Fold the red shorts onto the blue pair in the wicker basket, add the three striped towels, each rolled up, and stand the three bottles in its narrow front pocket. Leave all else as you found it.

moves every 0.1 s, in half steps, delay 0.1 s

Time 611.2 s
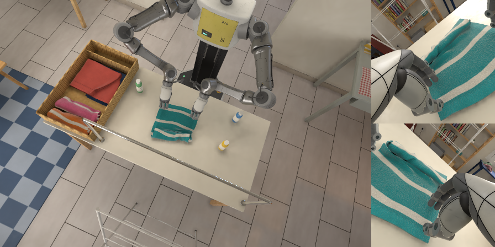C569 R504840407498600493478493403036t514523634i525575635m507576635r489577631e440751472 L551840392498600493538507592037t514477634i525422636m506423636r489423631e636758385

R502508500502500500500t500500501i501500500m500500501e505498491 L502510500502500500500t500498500i500502500m500501500
R502510500t500506499i500497500m500498500 L502510500502500500500t500493499i500505499m500502500
R500510502502500500500t500501500i499501500m500499500 L502510502502500500500t500499500i501500500m500499500
R500508502m500500499 L500508502t500501500i500499500m500499500
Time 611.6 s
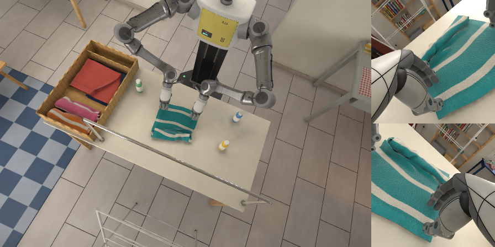C569 R504843407499600495478495403030t515528634i525573635m507575635r489576631e441751471 L551843392498600495538505592028t515471634i525427635m506426635r489424631e637759385

R502510502502500498500m500501500 L500508502502500498500
R502510502t500499500i500501500 L502510502
R502510500 L502512500
R502512500 L502512500
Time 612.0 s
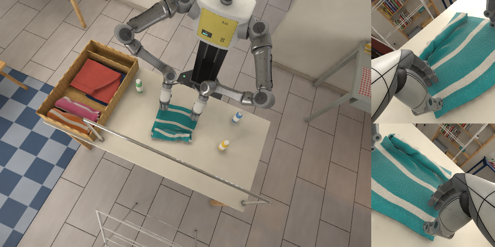C569 R504845407499600496478496402033t514526634i524576635m507575635r489576631e441753471 L551845392499600496538504592033t515473634i525425635m506424635r489424631e636761385

R500512502 L502512502
R500512502 L500512502
R502512502 L500512502e494504501
R502514502 L502514502
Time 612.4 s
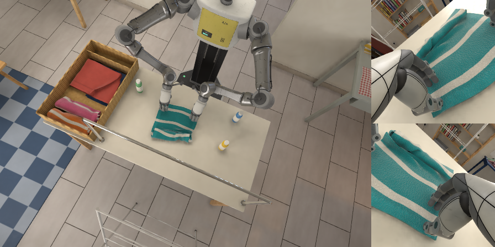C569 R504848407499600496478496402033t515526634i524576635m507575635r489576631e442755471 L551848392499600496538504592033t515474634i525425635m506424635r489424631e636763386

R500514502 L502512502
L502506500
hold
L502500502
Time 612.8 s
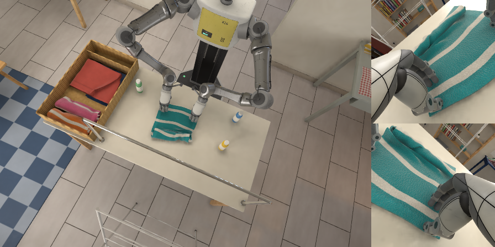C569 R504851407499600496478496402033t515526634i524576635m507575635r489576631e442757471 L551850392499600496538504592033t515474634i525425635m506424635r489424631e636764386

hold
hold
Lt500501501
R502500500 L500500500
R502502500 L500502500
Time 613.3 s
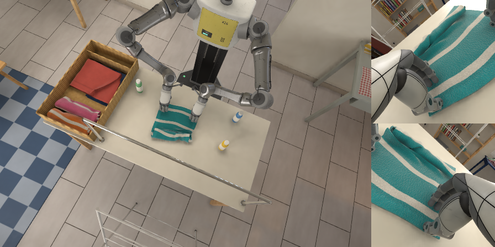C569 R504851406499600496478496402033t515526634i524576635m507575635r489576631e442757471 L551851392499600496538504592033t515474634i525425635m506424635r489424631e636764386

R502502502 L502506502t500501500
R500502502 L502508502
R500504502 L502510502
hold
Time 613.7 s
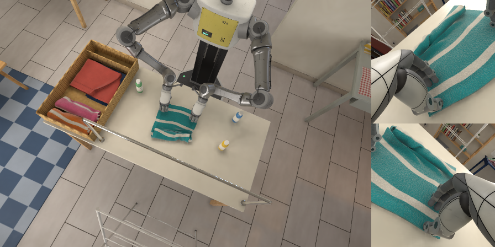C569 R504851407499600496478496402033t515526634i525576635m507575635r489576631e442757471 L551851392499600496538504592033t515474634i525425635m506424635r489424631e636764386

R500504500 L502508502
L502506500
R500504500t500502500i500498500m500498500r500498500 Lt499500500r500503500
R500504498t500507499i500497500r500495500 L500506500500500500500t500492498i500504499m500502499r500506500
Rt501518496i499491498m500496499 L500506498t501482496i499509498m500505499
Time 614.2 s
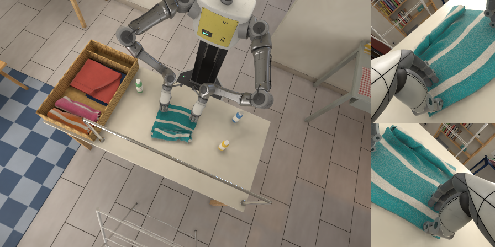C569 R504851406499600496478496402031t515527634i525574635m506574635r489574631e442757471 L551851392499600497539503592032t515473634i525425635m506425635r489427631e636764386

R501504496t503529491i499485496m500492498r500496500 L501506496t503472491i499515496m500508498
R499502496500500500500t503528490i499484495m500491497r500497500 L500504498t502474491i499515496m500508498r500502500
R500500498t501518493i499488497m500492498r500496500 L500504500t501482493i499512497m500508498r500503500
R500500500t500513495i499490497m500494499r500496500 L500504500t500486494i499510497r500504500
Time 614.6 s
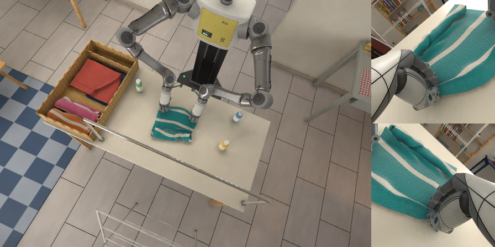C569 R504852405499600497478497402002t519548629i524565633m507567633r489569631e443757470 L550852391499600496538504592002t518453629i524436633m506433633r489431631e636765386

R500502498t500513495i499489497m500494499r499496500 Lt500485494i499511497m500506499r500504500
R501504496t501515493i499487496m499493498r499496500 L500504498t501484493i499512496m500505499r499504500
R501504496t500515494r500496500 L499506496t501484493i499513496m500505499
R499504496t501517493i499486495m500493498 L499506496t501483493i498514496m500505499r500503500
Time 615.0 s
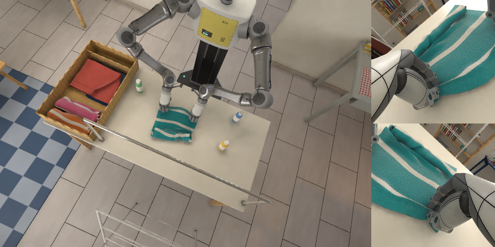C569 R504852405499600496478496402001t518548630i524564634m506565634r488564632e443758470 L550852391499600496539504592000t518453630i525436633m507437633r488436631e636765386

R499504496t501517492m500492498r500498500 L501506496t501482492
R499504496t501518492i498485495r500498500 L501506496t501481492i498514495m499506498r500503500
R499504496t501518492m500491497 L501508496t501480491i498515494m499506498
R499506496t501519491r500498500 L501508494t501480491m500506498r500502500
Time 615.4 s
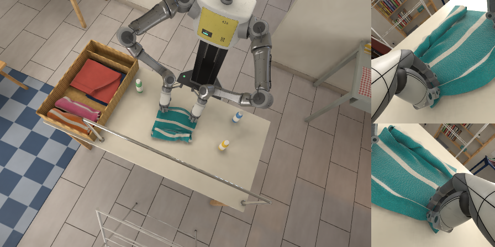C569 R503851404499600496478496402000t518547630i524563635m506564634r489562632e443758470 L550851390499600496539504592000t518453630i524437634m506438634r488439631e636764386

R499506496t501520491i498484494m500491497 Lt501480491i498516494m500506498
Rt501520491 L501506496t502480491
R498504498t502520491r500499500 Lt502480491m500507498r500501500
Rt502521490m499491496 Lt502479490m500507497
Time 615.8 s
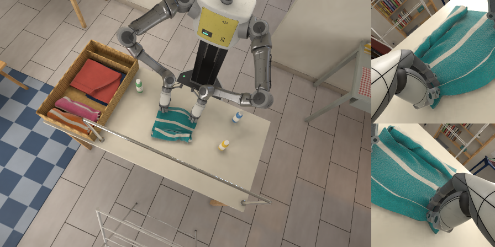C569 R503851403499600496479496402000t518547631i524563635m507564635r489560632e443757470 L549851389499600496539504592000t518453631i524437635m506438634r489440631e635764386

Rt502521490r500499500 L502508500t502479490i498517494r500501500
Rt502521490i499484493 Lt502478490r500501500
Rt502521490 Lt502478490
Rt502521490 Lt502478490i497517493m499507497r500501500
Rt502521490 Lt502478490
Rt502521490 Lt502478490m500508497
R500500498t502521490 L502504498t502478490r500501500
R499492496502500500500t502521490 L501496496502500498500t502477489
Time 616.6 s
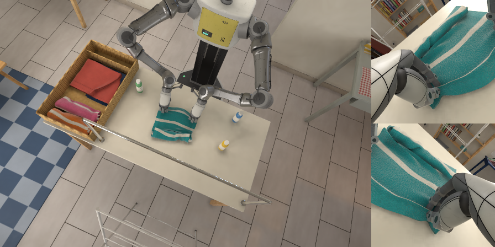C569 R503851403499600496478496402000t518547631i525563635m506564635r489559632e443757470 L549851389498600496539504592000t518453631i525437635m506439635r489442631e636764386

R497480490t502521490 L497484490t502477489i497518493
R496468483502500500500t502521490m500490496 L496468485502498498500t502477489m499508496
R497460481504500501500t502521490 L496458485502498498500t502477489r500501500
R497460481t502521490 L494458485502500498500t502477489i498519492m499509496e495464491
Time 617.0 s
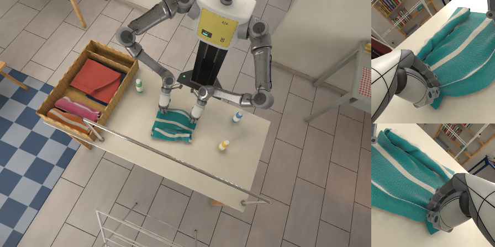C569 R502847400499600498478498402000t518547631i525563635m506564635r489559632e443752468 L549847386500600498538502593000t518453632i524437636m506439635r489443631e636759385

R495462479502500498500t502522490i497484494r500499500e502460486 L494460483502500498500t502477488e495462491
R493462479502500498500t502522490 L493458481502498500500t502476488e497466493
R493462477502500500500t502522490 L493458481502498500500t502476488e499464494
R495464477502500500500t502522490i498482493m500489496 L495460481502498498500t502476488i498520492
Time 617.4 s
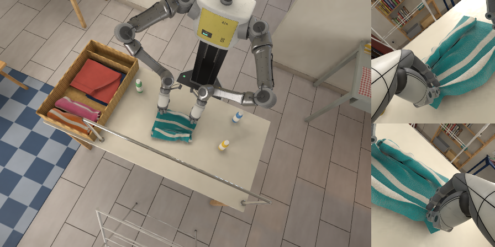C569 R501838395500600500478500402000t518547631i524563635m506564635r489558632e443743466 L547838382500600500537500593000t518453632i524437636m506440635r489443631e636751383

R493466475504500501500t502522489 L493462479502498498500t502476488
R493468475t502522489m500488495r500499500 L491464477t502476488
R494468473502500500500t502523489 L493464477502500498500t502476488r500501500
R492468471502500498500t502523489 L492464475504498499500t502476488
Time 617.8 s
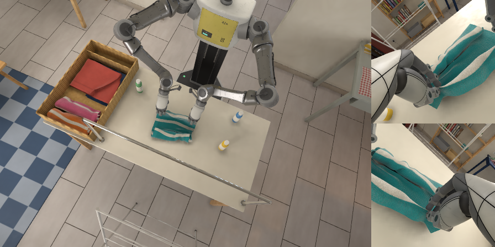C569 R499831389500600502478502402000t518547631i525563635m506564636r489558632e445737464 L545830377501600502536498593000t518453632i526438636m506440635r489444631e636744382

R492470469502500498500t502523489 L490464472t502476488
R491470466502502500500t502523489i497482493 L490466470502498498500t502476488e490470499
R489472466504502501500t502523489 L490466468502498498500t502476488e492466499
R489472464t502523489 L490468468502498500500t502476488e490474497
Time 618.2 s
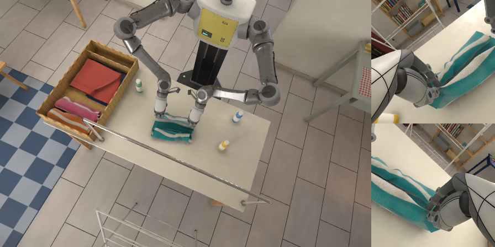C569 R497825382501600505478505403000t518547632i525563635m507564636r489557632e447730461 L543822370502600505535495594000t518453632i526438636m506440635r489444631e634737382

R489480464502500500500t502524488r500499500e510494489 L491476466502498500500t502476488e490484499
R489480462502502498500t502524488e519482480 L489478464502498498500t502476488
R489490464t502524488e526482473 L489488466502496498500t502476488
R489494462502502500500t502524488e526492473 L487494464502498500500t502476488
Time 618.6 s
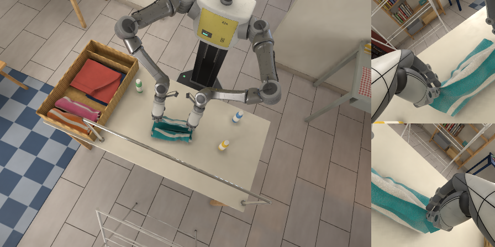C569 R495821373502600507477507403000t518547632i524563636m507564636r489557632e451727457 L541818362503600507533493594000t518453632i526438636m506440635r489444631e632734382

R489498464t502524488 L487498462502498500500t502476488
R487498462502500500500t502524488i498482492 L486500460504498499500t502476488
R487500462502502500500t502524488m499488495 L486500458502498498500t502476488
R487502464t502524488 L486502458502496500500t502476488
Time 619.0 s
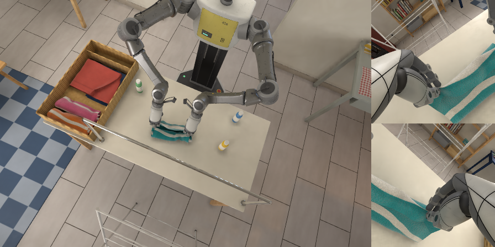C569 R492821365502600510476510403000t518547632i525562635m507564636r489556632e455727453 L537818353504599510532489594000t518453632i526438636m506440635r489444631e628734382

R489502464500500500500t502524488 L487504462502496500500t502476488
R489502466502500500500t502524488 L489502464502498498500t502476488e470504500
R490506470502502500500t502524488 L489506466t502476488e467504501
R490510472t502524488 L490512468500498500500t502476488
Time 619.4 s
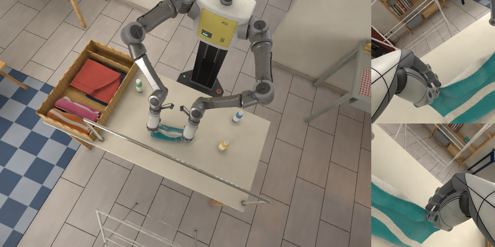C569 R489822356502599511475512404000t518547632i525562635m506564636r489556632e460728448 L534819344505599513530486595000t518453632i526438636m506440634r489444631e622735382

R492518473t502524488 L490520472502498500500t502476488
R492522473500502500500t502524488 L492526471t502476488
R492526475t502524488 L492532473500498500500t502476488
R493530477t502524488e532534476 L493536475500498500500t502476488
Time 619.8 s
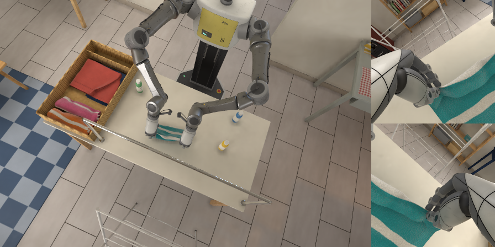C569 R487827350503599512474513404000t518547632i525562635m506564636r489556632e465734444 L532825337505599515528485595000t518453632i526438636m506440634r489444631e617740383

R492530483500502500500t502524488 L493532481t502476488
R496522487t502524488 L496526487500500500500t502476488
R499512494t502524488 L499516494t502476488
Rt502524488 Lt502476488
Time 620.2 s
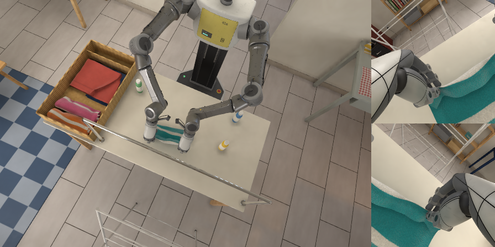C569 R485833345504599513474513404000t518547632i525562635m506564636r489556632e469739441 L530832333505599516528483595000t518453632i526438636m506440634r489444631e613745384

Rt502524488 Lt502476488
R501498504t502524488 Lt502476488
Rt502524488 Lt502476488
Rt502524488 Lt502476488
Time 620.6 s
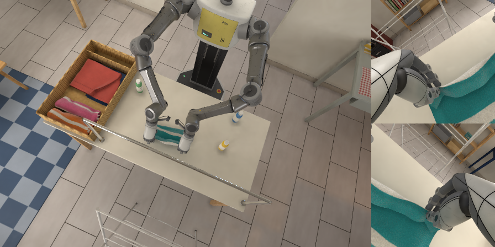C569 R485833345503599512474513404000t518547632i525562635m506564636r489556632e469739442 L530832333505599515528484595000t518453632i526438636m506440634r489444631e613745384

R500498502t502524488 L500500500t502476488
R498502498t502524488 L499502496t502476488
R497506493t502524488 L497506492t502476488
R496512487t502524488 L494512485t502476488
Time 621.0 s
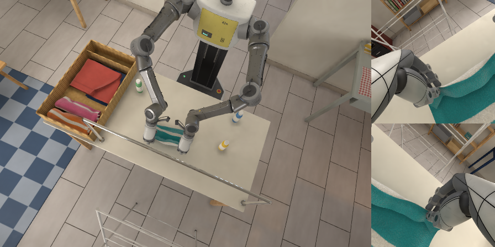C569 R485835344504599513474513404000t518547632i525562635m506564636r489556632e470740441 L530833332505599515528484595000t518453632i526438636m506440634r489444631e612746384

R492514483498500502500t502524488 L493516481t502476488
R494516483t502524488 L491518480t502476488
R494518485t502524488 L493520481t502476488
R496520487t502524488 L494522483t502476488
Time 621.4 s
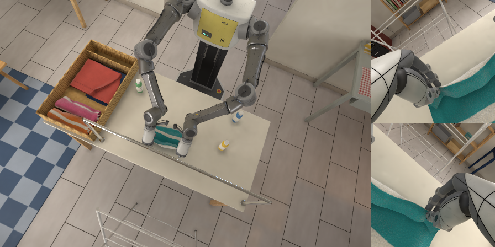C569 R483839340503599512474513404000t518547632i525562635m506564636r489556632e475746439 L528838327505599516528484595000t518453632i526438636m506440634r489444631e606751386

R496520487t502524488 L496524485t502476488
R497522490t502524488 L496524487t502476488
R497522492t502524488 L495524489t502476488
R497518495t502524488 L499520494t502476488
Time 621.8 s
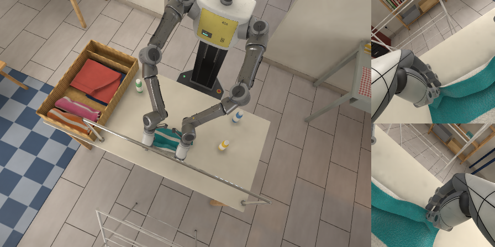C569 R482844336503599512474513404000t518547632i525562635m506564636r489556632e481753437 L526844323505599516528483595000t518453632i526438636m506440634r489444631e600757389

R500512500t502524488 L500514498t502476488
R502502502t502524488 L500506500t502476488
Rt502524488 Lt502476488
Rt502524488 Lt502476488
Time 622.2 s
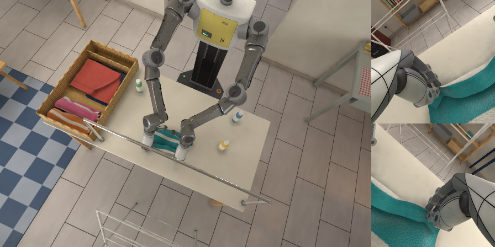C569 R482846335503599512474512404000t518547632i525562635m506564636r489556632e484756436 L526846322505599515528484595000t518453632i526438636m506440634r489444631e598759390

Rt502524488 Lt502476488
Rt502524488 Lt502476488
Rt502524488 Lt502476488
R501496508t502524488 Lt502476488
Rt502524488 Lt502476488
Rt502524488 L503496505t502476488
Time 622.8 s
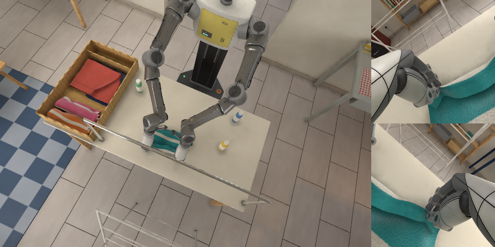C569 R481846336503599512473512404000t518547632i525562635m506564636r489556632e483756436 L526846322505599515528484595000t518453632i526438636m506440634r489444631e598759390

R503496507t502524488 Lt502476488
Rt502524488 Lt502476488
Rt502524488 Lt502476488
Rt502524488 Lt502476488
R501496504498500500500t502521490i497484493m500489495r500501500 L502496502498500502500t502478490i496517493m500507497r500499500
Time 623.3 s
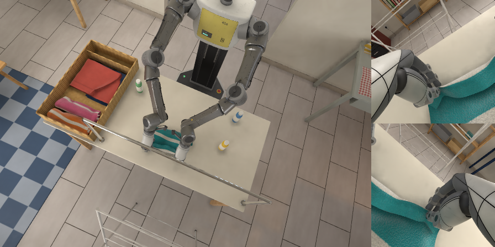C569 R481846336503599512473512404000t518547632i525562635m506564636r489556632e483756436 L526846322505599515528484595000t518453632i526438636m506440634r489444631e598759390

R500494498494500501500t500510497i498491497m500493497r500504500 L499496496493500503500t500490496i497509496m500503498r500496501
R499494496492500503500t499495501i499500499m500499498r500508500 L499496494492500503500t499505501i499501499m501497500r500492500
R499494496490500503500t498488502i500504500m500502499r500508500 L499496494492500503500t498513503i499495500m501493501r500492500e489504505
R498494498490500503500t498488503i500502500m500501499 L501496494492500503500t498511503i500498500m501496501
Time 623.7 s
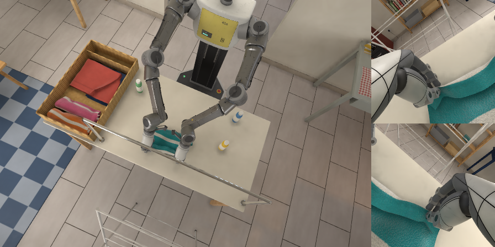C569 R481845333501600506473506404005t517542633i525563635m506564635r489563631e482756437 L526846320503599510528490595004t517458633i525437635m507437635r489437631e599759390

R500494498492500503500t498488502i500506500m501505500r500506500e506506499 L499494496492500503500t498511502i500495501m500495501r500494500
R500496498492500503500t499496500i500503500m500503500r500503500 L498494498492500503500t499504500i500498500m500498500r500497500
R501496496490500501500t499496499i500505500m500505500r500506500 L499496496491500505500t499505500i500495500m500495500r500494500
R498492498t500500499i500501500m500501500r500502500 L501492494493500503500t500500499i500499500m500499500r500499500
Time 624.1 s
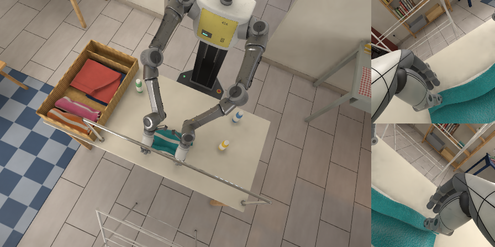C569 R480845331500600500473500404020t516532634i525569635m506569635r489569631e481756437 L525845317501600503528497596019t516467635i525432636m507432635r489432631e600759389

R498484500t499496500i500504500m500504500r500504500 L499484494496500501500t500503500i500496500m500497500r500496500
R498474498t499494500i500506500m500506500r500506500 L497474493498500502500t499505500i500494500m500495500r500494500
R498468498500500498500t499493500i500508500m500507500r500507500 L497468493500500502500t499508500i500492500m500492500r500492500
R500464502501500496500t500498500i500502500m500502500r500502500 L498464498502500502500t500501500i500499500m500499500r500499500
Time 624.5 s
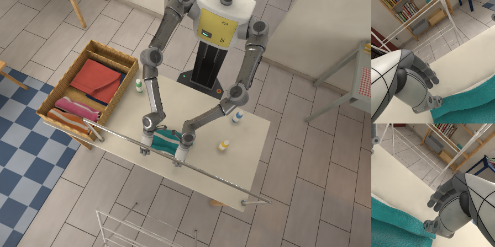C569 R480841329501600499473499404033t515526634i525575635m506575635r489576631e481754437 L524841315499600502528498596031t515473634i525426636m507426636r489425631e600758389

R501464506503500496500t500497500i500503500m500503500r500503500 L501466504504500503500t500502500i500499500m500498500r500499500
R504466513505500497500t499495500i500505500m500505500r500505500e498478498 L504468513504500503500t499504500i500496500m500496500r500496500
R509468521505500495500t499491500i500509500m500509500r500509500e490468501 L505470523506500503500t499508500i500491500m500491500r500491500
R512470530505500495500t498489500i500510500m500510500r500510500 L508470531506500503500t498510500i500490500m500490500r500490500
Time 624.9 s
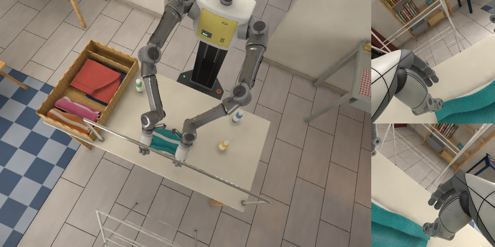C569 R480834331504600501473503404044t514521634i525581635m506581635r489582632e477747437 L524834317497600505528496596040t514477634i525421636m507421636r489420631e604752387

R515474535505500495500t498490500i500510500m500510500r500510500 L507472537506500503500t498511500i500489500m500489500r500489500e521472491
R517476537505500495500t500499500i500499500m500500501r500500499 L509478538508500501500t500499500i500501500m500501500r500501500e515480492
R517480535507500495500t500499500i500500501m500501500r500500499 L511482538508500501500t500499500i500501500m500501500r500501500e515486492
R516484533507500495500t500497500i500503500m500503500r500503500 L509486538508500501500t500502500i500499500m500499500r500499500
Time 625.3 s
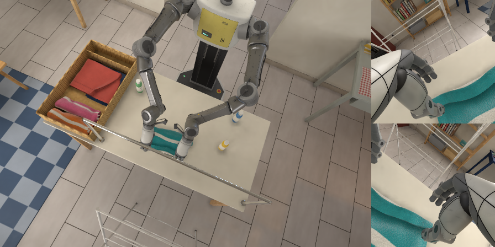C569 R484829338508600505473507404056t513514634i525586636m506587636r489587631e471739440 L525829325496599509528492596050t513482634i525416636m507416636r489415631e611746384

R516488533507500495500t499493500i500509500m500508500r500508501 L509488536508500499500t499508500i500492500m500492500r500492500
R516490533507500495500t498490500i500510500m500510500r500510500 L509490536508500499500t498510500i500490500m500490500r500490500
R516490533507502495500t498489500i500511500m500510500r500511500 L509490536508500499500t498511500i500489500m500489500r500489500
R516490533507500495500t498490500i500510500m500510500r500510500 L509492536508500499500t498511499i500489499m500489499r500489500
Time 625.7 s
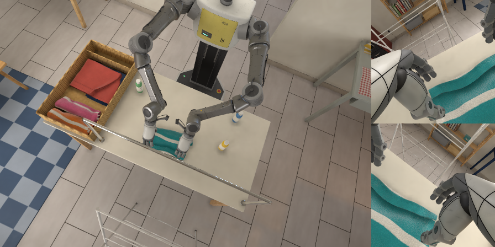C569 R487827344511599509473512404078t511504634i525598636m507598636r488599631e467735443 L527827333496599515528487595072t511493635i525405636m507405636r489404631e616744383

R516492533507500497500 L509492538508500501500t498510499i500491499m500490499r500491500
R515494535508500497500 L511492538508500501500i500494500m500494500r500494500
R517494535509500495500e497486504 L511494538508500499500
R516496531 L509498536508500499500e504490501
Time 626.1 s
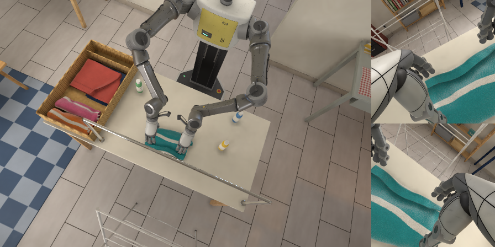C569 R491826351514598515474518405091t510497634i525605636m507605636r488605632e464732445 L529826341495598520528482594091t510503634i525395636m507395635r489395632e620742382

R513498524504500499500 L508498527
R510498518504500499500 L506498517504500499500
L503500508
L500496502500500500500
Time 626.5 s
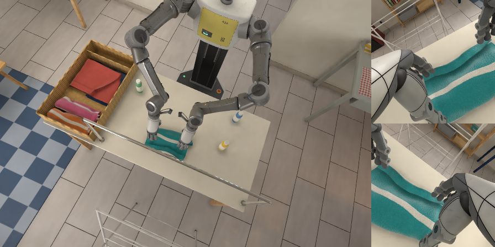C569 R492826355515597517473520406091t510497634i525605636m507605636r488605632e463730446 L530826345496597523528479594092t510503634i525395636m507395635r489395632e621740382

hold
hold
L501498504
hold
R500500502
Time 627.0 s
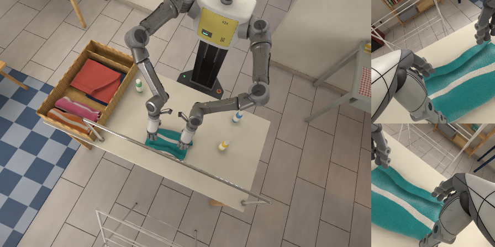C569 R492826355515597517474521406091t510497634i525605636m507605636r488605632e463730446 L530826345496597523528479594092t510503634i525395636m507395635r489395632e621740382

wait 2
R502498502 L502498502
hold
Rt500497500i500502500m500503500r500503500 Lt500502500i500498500m499498500r500498500
R501504504498498500500t499494500i500505500m500507500r500507500 L501504506t499505500i500495500m499495500r500495500
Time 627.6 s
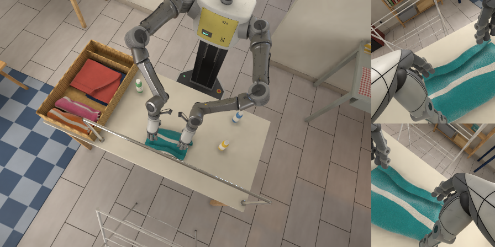C569 R492826354515597517474521406091t510497634i525605636m507605636r488605632e463730445 L530826345496597523528479594092t510503634i525395636m507395635r489395632e621740382

R503512507t499493499m500508500r500508500 L503512510498498502500t499507500i500494500m500492500r500492500
R503520508496496501500i500504499 L506520515496498501500i500495499r500494500
R505524509494496501500 L508526517496498501500
R505528511496496501500 L506528517496498501500t500501500
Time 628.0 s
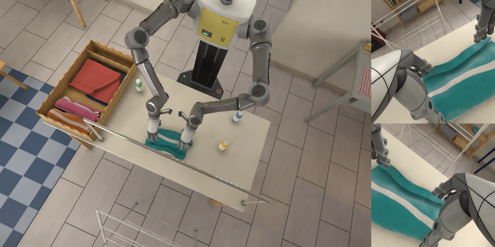C569 R493830355514598515476518405104t509490633i525610636m507613636r488613632e462733446 L531830347495598521527481594104t509509633i525389635m507387636r488387632e623744382

R503528510496494501500 L504528515496498501500
R503528508494494499500i500504499 L504528513494498501500
R503528507494496499500 L503526508494496501500
R501526504496498501500 L501526506496498501500
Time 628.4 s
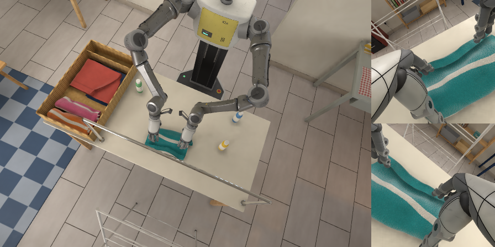C569 R493836356514598512480515403104t509490633i525610636m507613636r488613632e461739447 L532836349494598517525485596104t509510633i525389635m507387635r488387632e623749383

R501526504496498501500 L502526502496500501500e493524505
R501526504494500501500 L504528503496500501500e495524505
R501526504494500501500 L501526504494500501500e493524505
R501526504494500501500 L501526504494500501500e493524505
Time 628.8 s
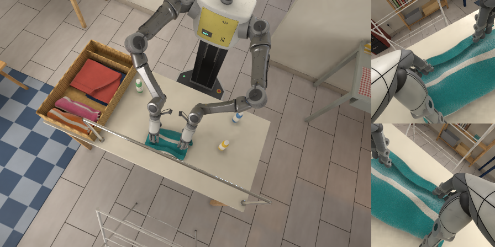C569 R493842356512599509480511403104t509490633i525612635m507613636r488613632e460746449 L532843349493599513525489596104t509510633i525389635m507387635r488387632e623754384

R502524502494500501500 L501524504494500501500
R499520504 L502518502496500501500
R500514502496500499500t500503501i500499501m500498500r500498500 L502514502498500502500t500497501i499500500m500502500r500502500
R500508502t500505501m500499499r500495500 L502508500t500495501i500499500m500501500r500503500
